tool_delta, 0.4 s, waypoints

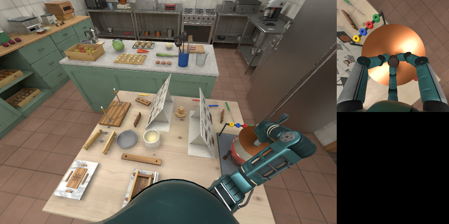R 452 542 302, 34 91 25, 16 21 -96, 21, tips 0 -17 151, 17 10 152, -17 10 152. Base. Head 9 49. Camera 1643, 0 75 66, 100 0 0

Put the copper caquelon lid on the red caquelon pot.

R484511545500501500485t500518491i474488484m526487483 B500500500
